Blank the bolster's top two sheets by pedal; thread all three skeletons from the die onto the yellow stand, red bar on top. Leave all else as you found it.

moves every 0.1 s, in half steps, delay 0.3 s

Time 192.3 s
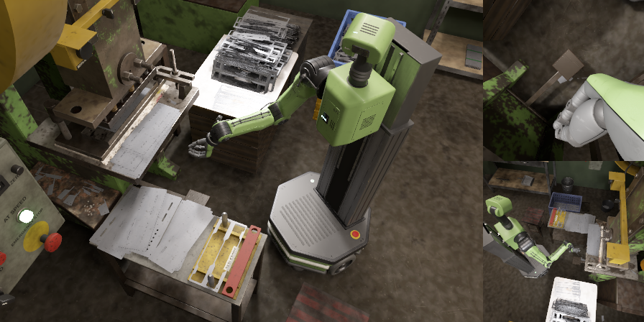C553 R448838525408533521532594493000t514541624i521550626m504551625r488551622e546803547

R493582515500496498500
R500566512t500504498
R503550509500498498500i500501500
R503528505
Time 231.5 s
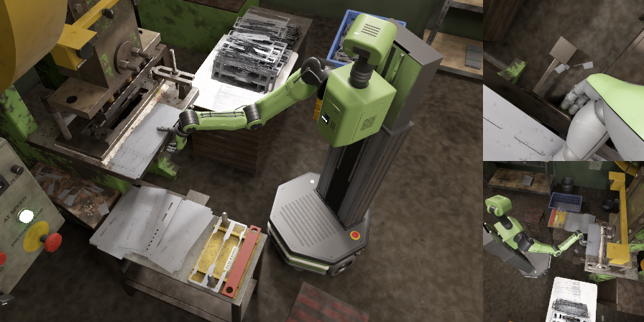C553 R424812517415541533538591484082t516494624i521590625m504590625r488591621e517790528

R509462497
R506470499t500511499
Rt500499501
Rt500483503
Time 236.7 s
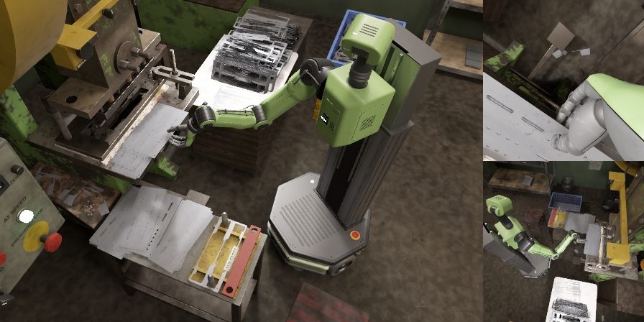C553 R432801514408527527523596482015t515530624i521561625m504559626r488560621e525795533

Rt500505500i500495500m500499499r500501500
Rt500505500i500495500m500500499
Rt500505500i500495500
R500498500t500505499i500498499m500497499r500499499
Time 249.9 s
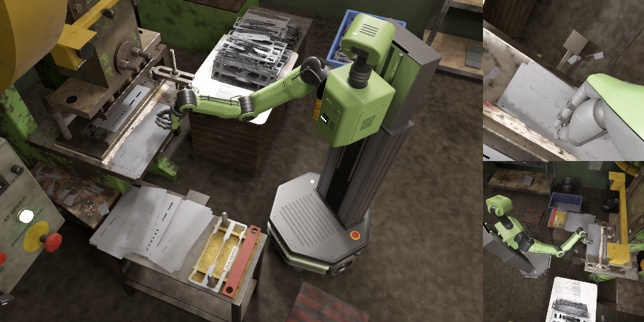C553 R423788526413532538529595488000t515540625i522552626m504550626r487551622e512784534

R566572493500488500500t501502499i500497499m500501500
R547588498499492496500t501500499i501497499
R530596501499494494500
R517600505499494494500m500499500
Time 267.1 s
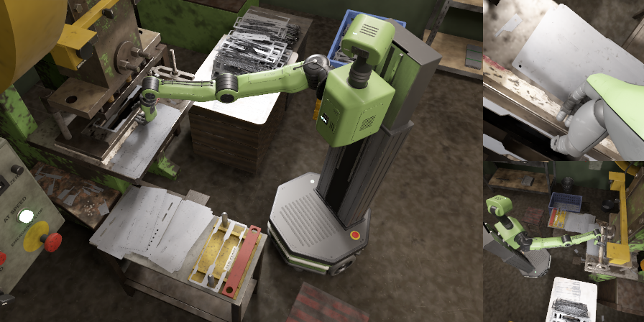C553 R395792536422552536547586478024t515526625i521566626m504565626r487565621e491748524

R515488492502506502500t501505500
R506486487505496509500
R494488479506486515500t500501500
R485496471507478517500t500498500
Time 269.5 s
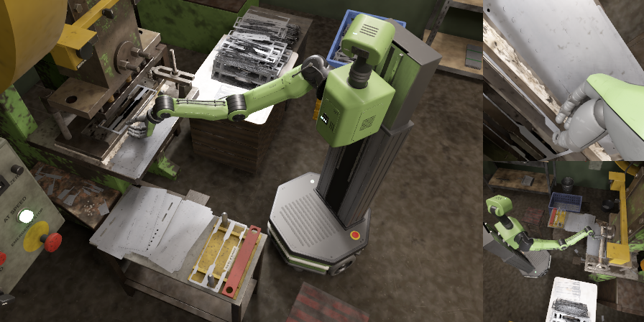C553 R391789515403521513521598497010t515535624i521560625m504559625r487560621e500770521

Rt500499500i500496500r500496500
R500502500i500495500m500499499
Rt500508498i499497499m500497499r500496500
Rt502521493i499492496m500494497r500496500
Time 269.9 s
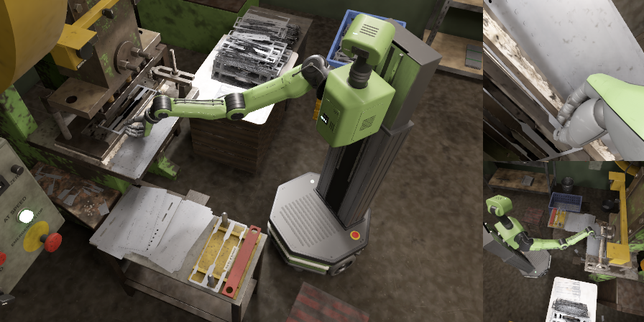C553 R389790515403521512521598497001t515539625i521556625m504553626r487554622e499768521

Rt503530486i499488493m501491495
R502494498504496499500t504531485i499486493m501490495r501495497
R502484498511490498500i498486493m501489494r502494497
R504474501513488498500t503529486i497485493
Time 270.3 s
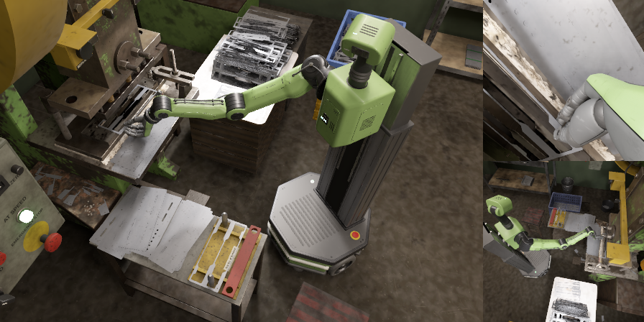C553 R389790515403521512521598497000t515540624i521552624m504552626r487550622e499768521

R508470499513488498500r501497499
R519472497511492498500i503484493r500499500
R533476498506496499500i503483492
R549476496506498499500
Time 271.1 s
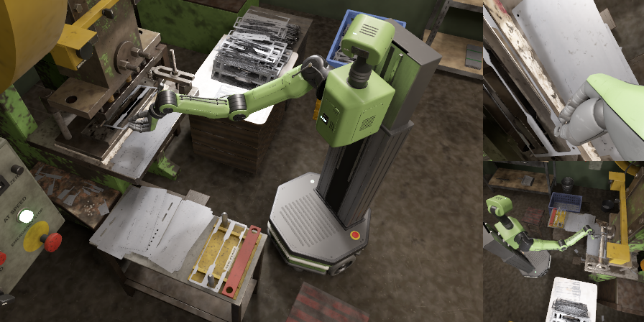C553 R396782514403523504523597512000t516542624i520553625m504550625r488545620e501772524

R583494492
R570498494
R553498497502500498500
R533498499
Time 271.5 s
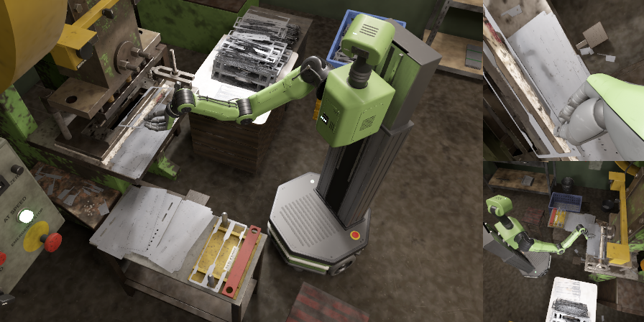C553 R414778512403523505524596514000t517542624i520554625m504549624r488545620e509782528

R514500500
R502500500500500500500
Rt498527487m501493497
hold
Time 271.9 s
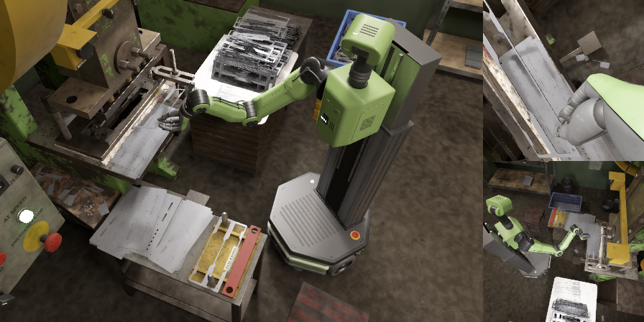C553 R426777511403524504525596515000t517543624i520554625m504549624r488544619e513787530

hold
hold
R500498502
hold
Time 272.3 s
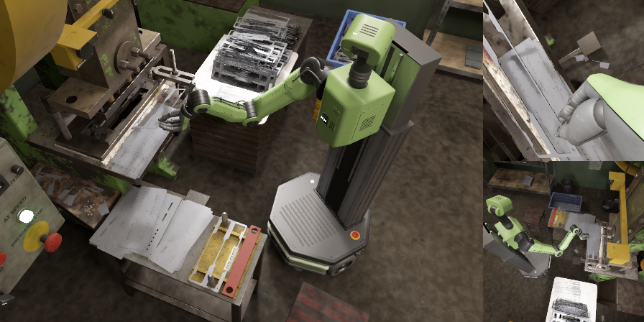C553 R426778511403524504525596515000t517543624i520554625m504550625r488544619e514787530

hold
hold
Rt497527486m500492495
B500500501
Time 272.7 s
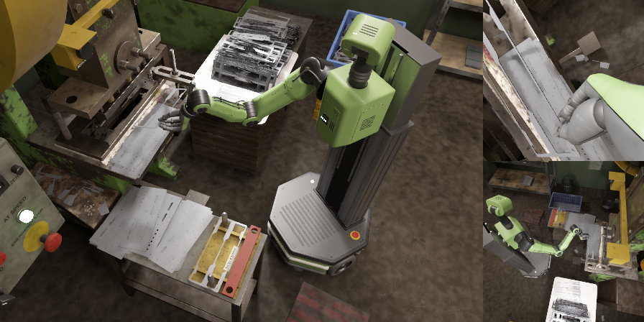C553 R426777511403524504525596515000t517542624i520554625m505550625r488544619e513787530

B499500505
B498500513
B497500522
B496500530
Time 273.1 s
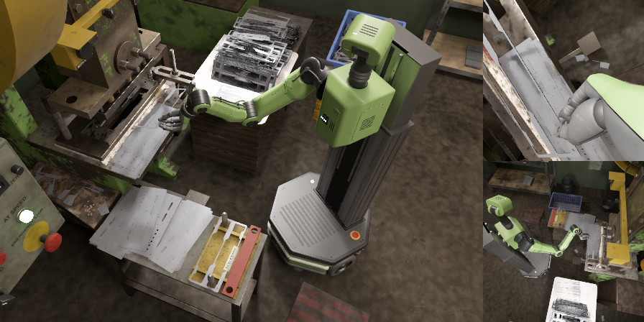C553 R426777511403524504525596515000t517542624i520554625m503549624r488544619e513787530

R500498498 B495500537
B494500543
Rt496527486i499481491m501493496 B493500550
R502500500 B492500556
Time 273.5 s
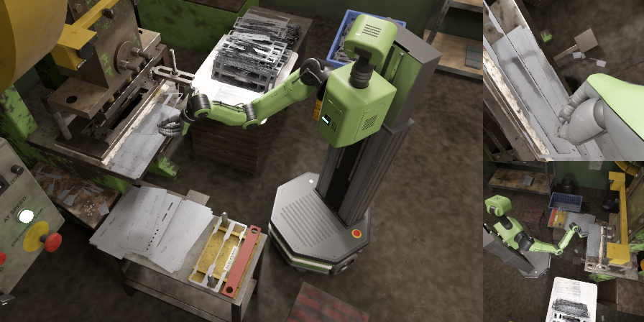C553 R426777498403524497523596516000t516542624i520554625m503549624r488544619e512787522

B491499562
Ri497484493 B491499567
B490499571
R500500498i495486494 B489499574
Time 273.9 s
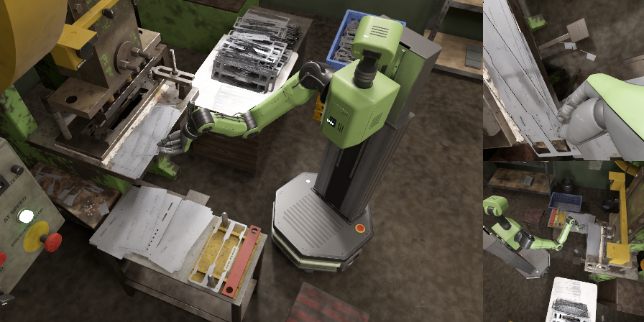C553 R430777475404524484521596519000t517542624i523553625m503550625r488544619e512787512

Rt496529485i493490495r501497499 B489499578
B489499580
Rt497528486i496484492m502491495 B488499583
Ri497480490r500501500 B488499583
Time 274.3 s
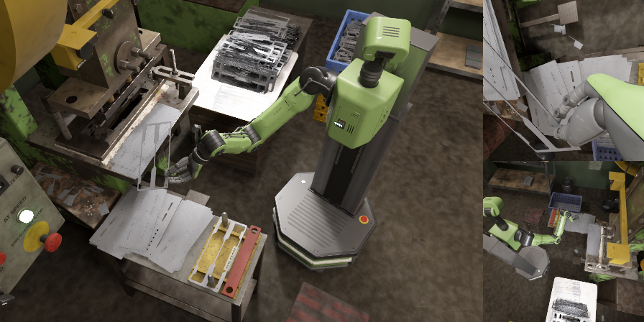C553 R444778436411524462516596524000t515541624i525552625m503550625r488546620e515787488

B488499584
Ri495483492r500499499 B489499583
Rt498527487i499481491 B489499582
B489499580
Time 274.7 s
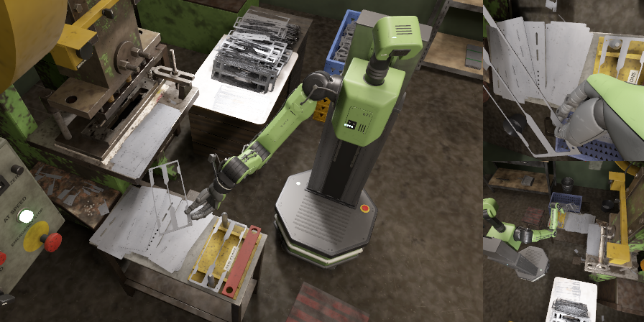C553 R464777404421524443510596527000t515542624i524554625m503550625r488545620e521787473

B489499577
Rt500527486i501480490r500501501 B489499574
B490499570
Rm501493496 B491499565
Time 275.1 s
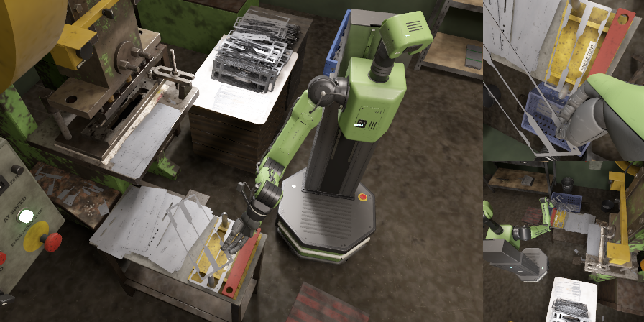C553 R495778373438524426504596528000t513542624i519554625m504550625r488544619e533787455

B492499560
Ri500481491r500499499 B492499554
R498498502 B493499548
B494499541
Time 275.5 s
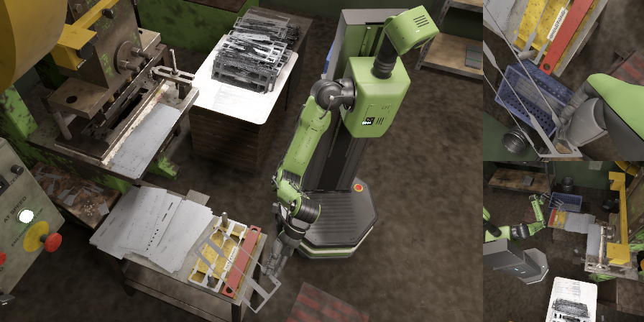C553 R527777355455524414497596528000t513542624i520554625m504550625r488545620e546787442

B495499535
B496499527
Rt501527487 B498499519
R498500502 B499499512
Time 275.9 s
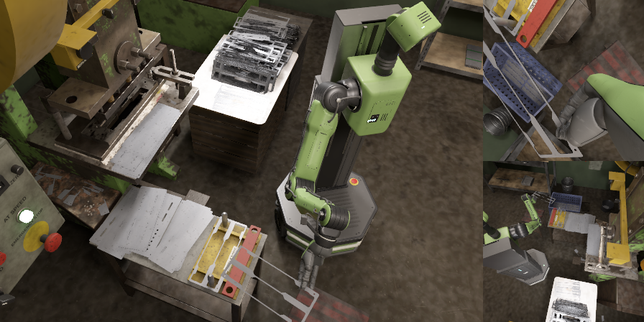C553 R553777345469524408493596528000t513542624i519554625m504550625r488545619e559787434

hold
hold
hold
hold
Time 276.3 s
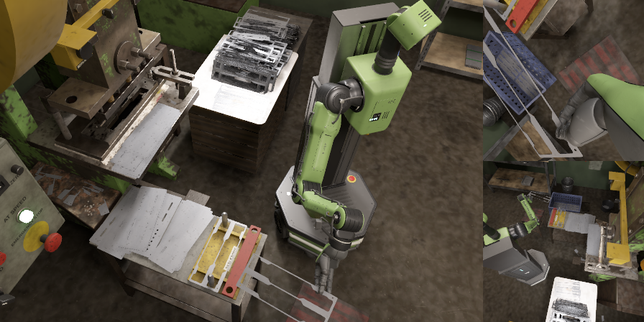C553 R561777343474524407491596527000t514542624i519554625m504550625r488545619e562787432

hold
hold
hold
hold
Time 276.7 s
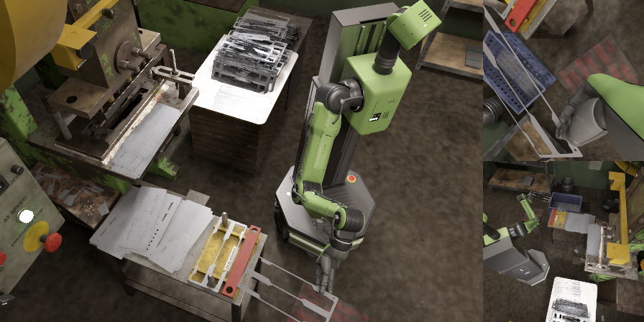C553 R561777343474524406491596527000t514542624i519554625m504550625r488545619e562787432

hold
Rt502527487
hold
hold
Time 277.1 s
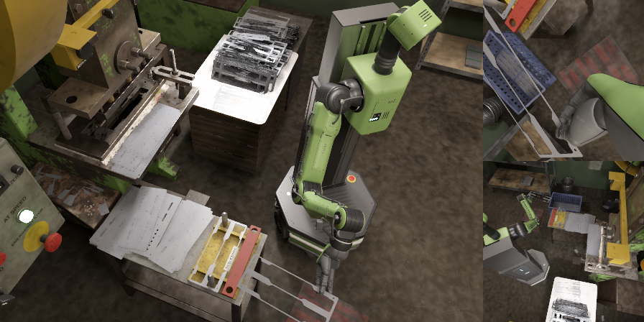C553 R561777343474524406491596527000t514542624i519554625m504550625r488545619e562787432

hold
R480510499502510498500
R458522499507522497500
R441528498507530495500
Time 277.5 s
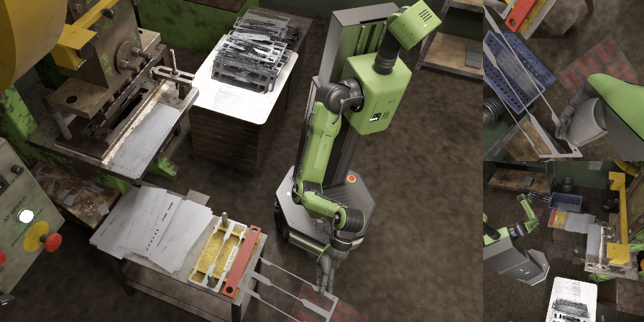C553 R561777343474524406491596527000t514542624i519554625m504550625r488545619e562787432

R435530501507532495500
R430530504507536495500
R428530508507536495500
R427528512507536497500
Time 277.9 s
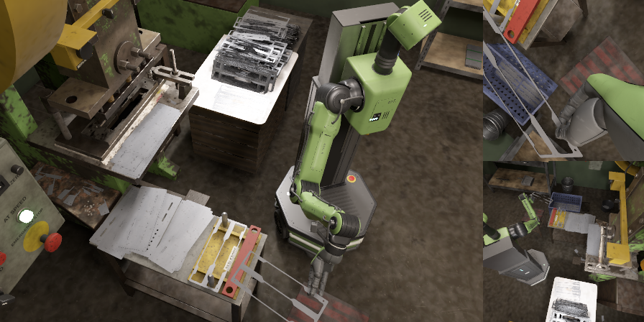C553 R553781343463528412498595531000t514542624i519554625m504550625r488545619e559785432

R428526516507536497500t502527487m500493497
R430524518505538497500
R430522520505538497500
R431520523504536499500
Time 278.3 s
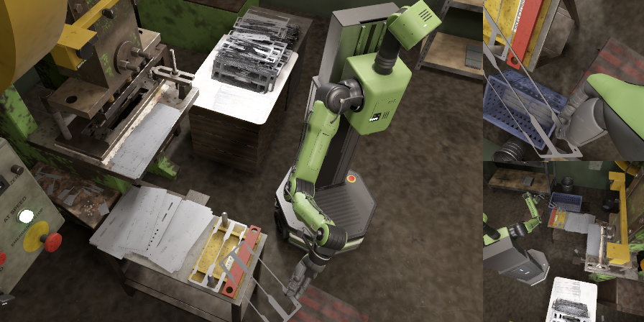C553 R537788345442534426510593535000t514542624i519554625m504550625r488545619e554782431

R432520527504536499500
R434518531502538500500
R433516533502538500500
R437514534502536500500
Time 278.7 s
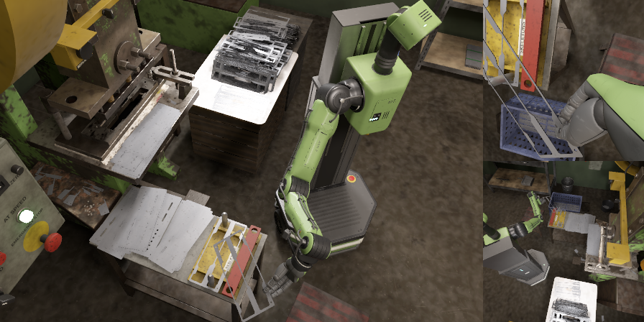C553 R521794350425538446522592534000t514542624i519554625m503550625r488545619e549778430

R437512536502536502500
R441510539502536502500
R442510541502536502500
R446508542501536504500
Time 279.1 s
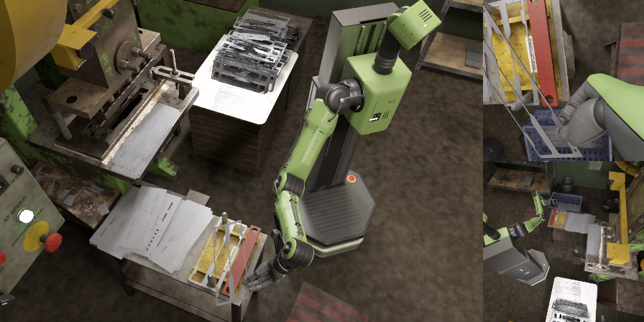C553 R507797357413539469531591528000t514542624i519554625m503550625r488545619e544775430

R451506540499532504500
R457504535501528504500
R466504531502524502500
R482502519500514502500
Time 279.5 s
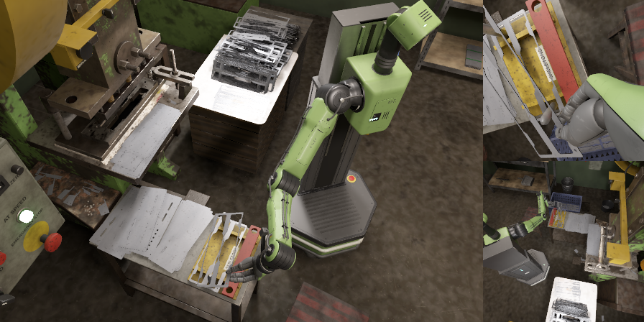C553 R494800367407537494536591519000t514542624i519554625m503550625r488545619e539771431

hold
R502498500500500500500
hold
R500500500
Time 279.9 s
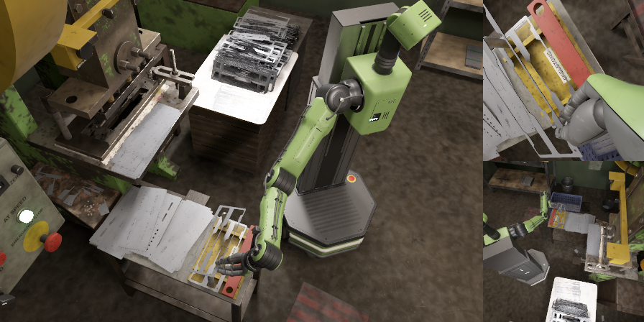C553 R486801374407535510536592513000t514542624i519554625m503550625r488545619e536769431

hold
hold
hold
hold
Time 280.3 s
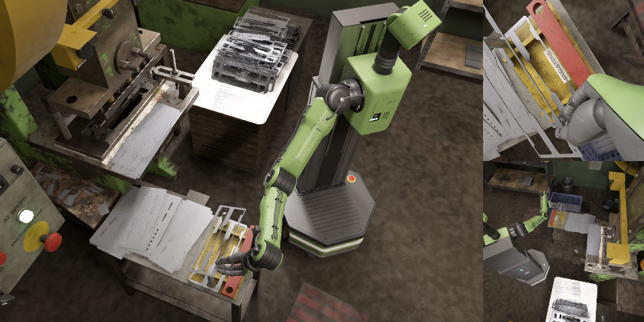C553 R487801373407535510537592513000t514542624i519554625m503550625r488545619e536769431

Rt503527487m501494497
hold
hold
hold
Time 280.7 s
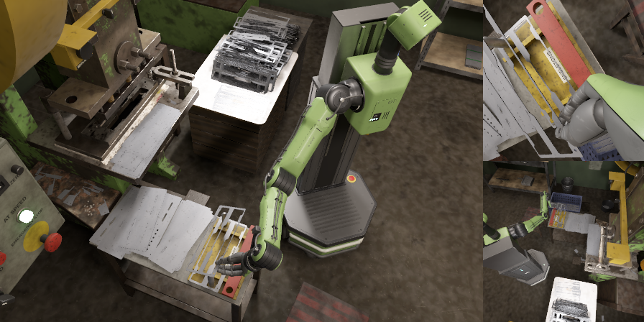C553 R486801373407535510536592513000t514542624i519554625m503550625r488545619e536769431

R501508504502500500500
R501518506502498502500
R501526504
R500528502
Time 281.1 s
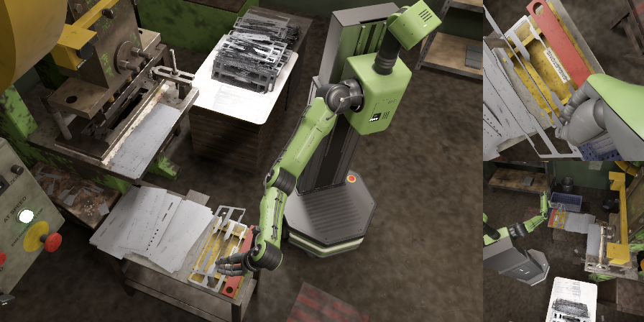C553 R486801373407535510536592513000t514542624i519554625m503550625r488545619e536769431

R500528500500500498500
R500528500
R502528500
R502530500
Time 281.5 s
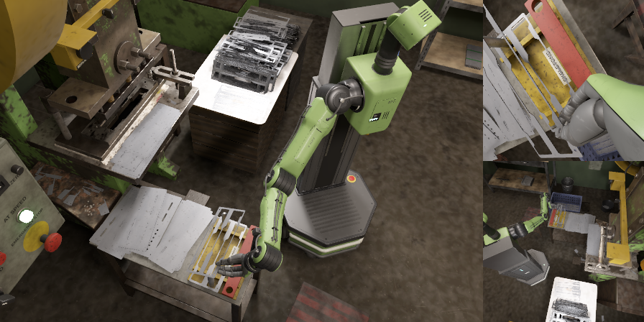C553 R486806374407535509536592513000t514542624i519554625m503550625r488545619e537771432

R500530500500500498500
R500530502500500498500
R500530500
R502528500498500498500
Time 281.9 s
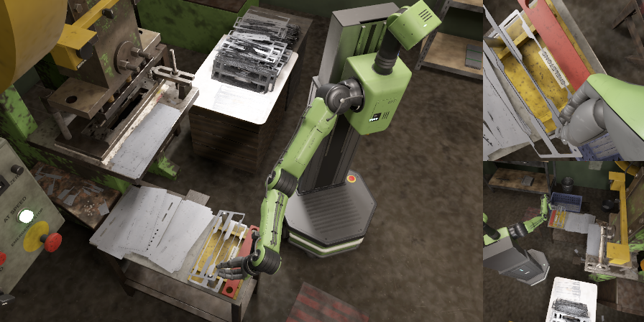C553 R487812374407536509537592513000t514542624i519554625m503550625r488545619e538772432

R502518500
hold
hold
hold
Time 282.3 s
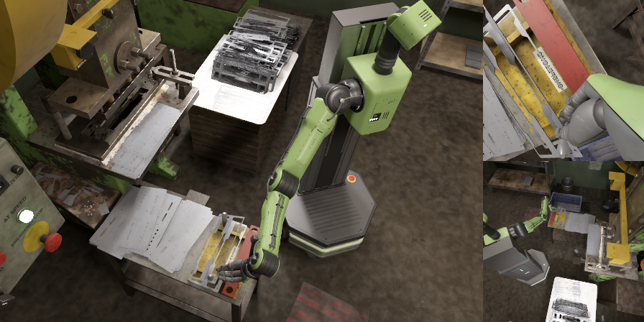C553 R486819374408537509538592513000t514542624i519554625m503550625r488545619e540773432

hold
hold
hold
hold
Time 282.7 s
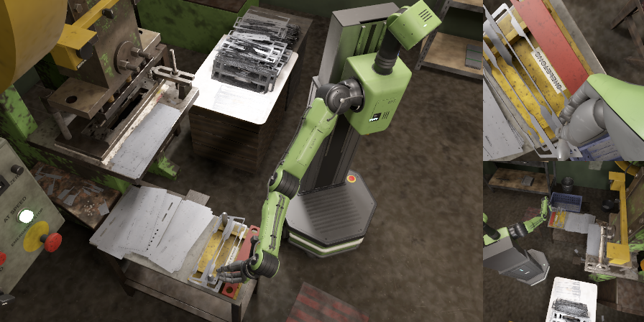C553 R487820374408537509538592512000t514542624i519554625m503550625r488545619e540773431

hold
hold
R508494501t502515494i500489495m501497498r500501500
R516490501t500501500i500499500m500499500r500501500
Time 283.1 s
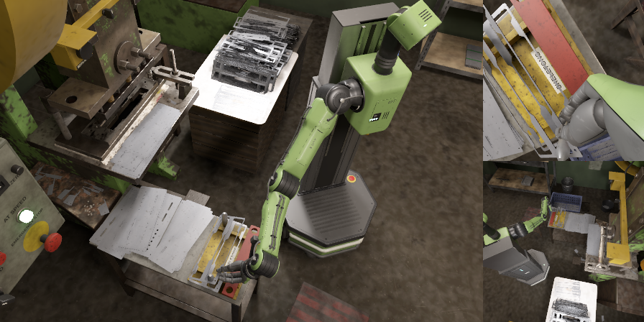C553 R487820374408537509538592513000t514542624i519554625m503550625r488545619e540773431

R518488499t500499500i500501500m500501500
R516486501t500498500i500502500m500503500r500503500
R520478499t500497499i500503499m500504499r500504500
R525468498t500493500i500507500m500510500r500507500
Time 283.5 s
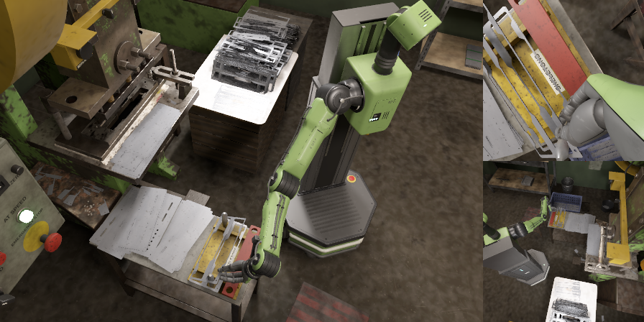C553 R488819374408537509538592513000t514541624i519555625m503550625r488545619e540773432

R532460491498496502500t500485500i501515500m500517500r499518502
R539456486496490501500t500478500i501519500m500518500r499528503
R546458479494480501500t500481500i501517500m501519500
R549464472491470503500i501510500
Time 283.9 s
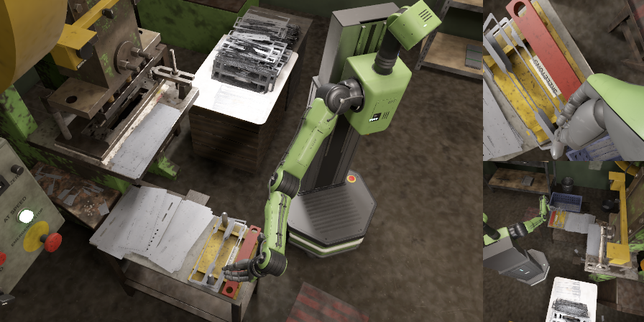C553 R493814373408537509538592513005t514537624i519559625m503555625r488549619e541774432

R551470472489466504500r500507500
R553474475489466504500t501498500
R555474477489464504500
R556472479489464504500
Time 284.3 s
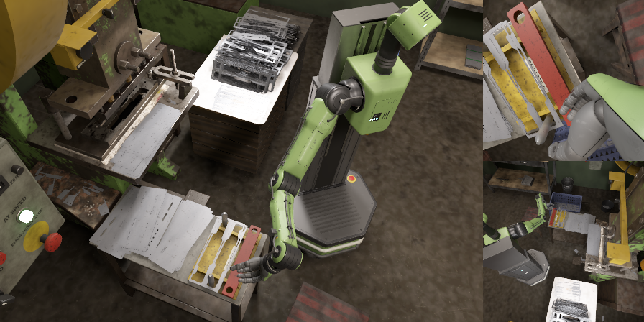C553 R504804367407536490534593514050t514515624i521580625m504579625r487577622e542778435

R555474485489466504500
R552476491491470505500
R543478495491476503500
R533484498493482503500
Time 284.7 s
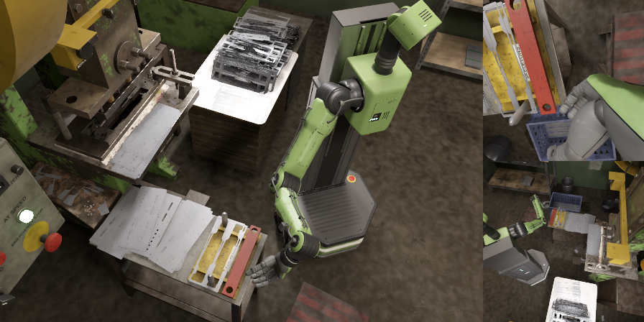C553 R514799362411531466528595514052t515513624i521580625m504580625r487580622e543782438

R516492499
R504498499
R500498498500500500500
hold
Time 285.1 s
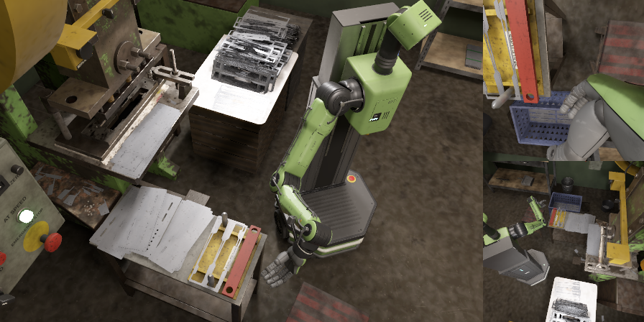C553 R525794360419526448523596513052t515513624i521580625m504580625r487580622e544785442

hold
B500500503
B500500513
B499500525
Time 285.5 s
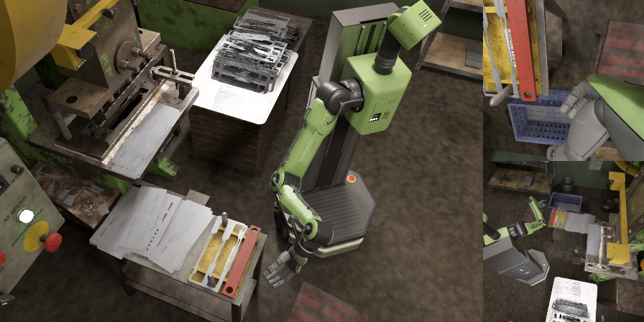C553 R525794359419526447523596513052t515513624i521580625m504580625r487580622e544785441

B499500527
R502500500 B499500514
B492500498
B480500486
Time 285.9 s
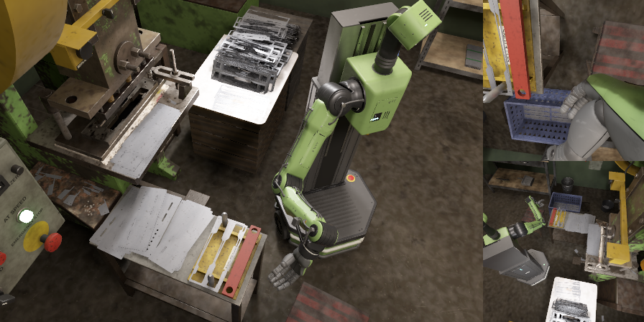C553 R531794356421526444522596514052t515513624i521580625m504580625r487580622e546785439

B470501475
R497496506 B470501470
R497498504 B482501477
R503502496
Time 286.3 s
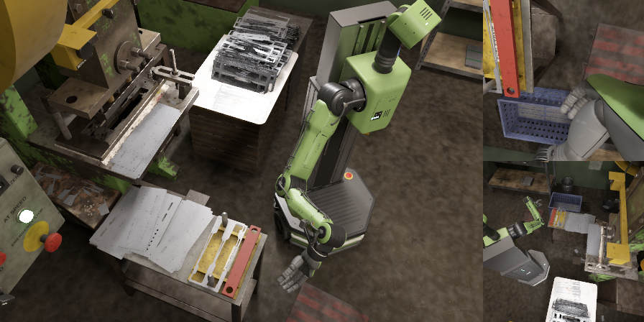C553 R535795357423527442522596515052t515513624i521580625m504580625r487580622e548785440

hold
hold
hold
hold
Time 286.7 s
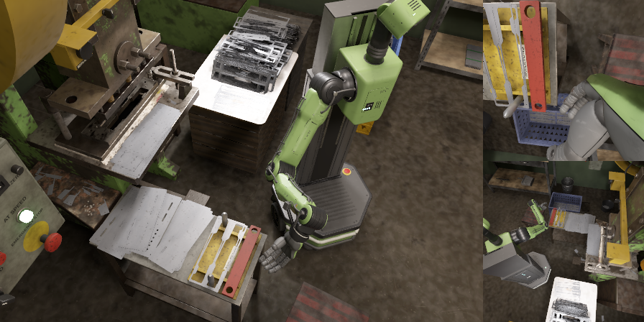C553 R522794371419526447523597513052t515513624i521580625m504580625r487580622e540785453

hold
hold
hold
hold
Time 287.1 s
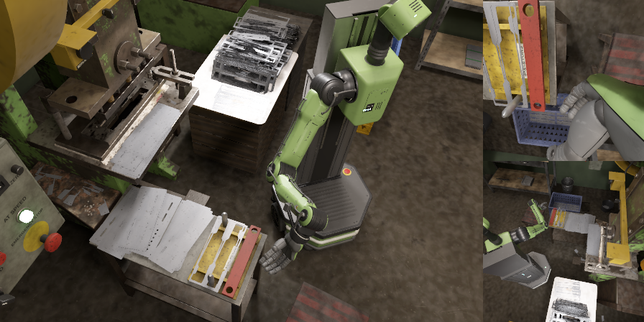C553 R523794370420526447523596513052t515513624i521580625m504580625r487580622e541785452

hold
R494504509491518494500
R489510518480538486500
R488514524474550483500
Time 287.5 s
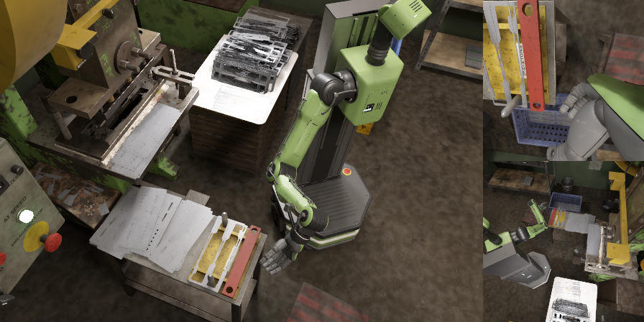C553 R523794370420526446523596513052t515513624i521580625m504580625r487580622e541785452

R487516526472554483500
R487516528470558483500
R489516529469562482500
R491516527467562482500
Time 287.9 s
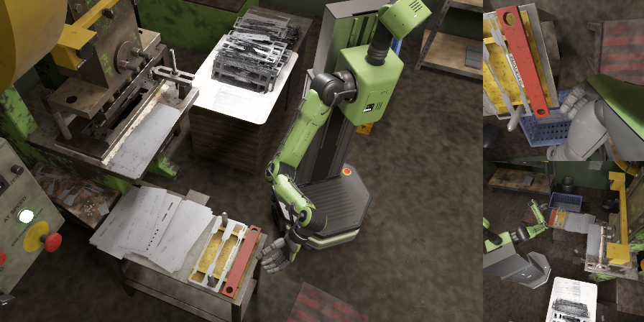C553 R520796375410528467533594491052t515513624i521580625m504580625r487580622e539785453

R494518523466560484500
R494518521466560486500
R494516521466560486500
R497516520464562488500
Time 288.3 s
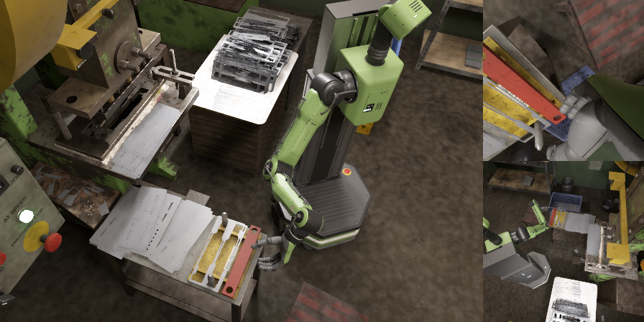C553 R518800382407536501532583454052t515513624i521580625m504580625r487580622e537785454

R499516518464562488500
R498516514464560488500
R498516512463560490500
R496514510463560492500
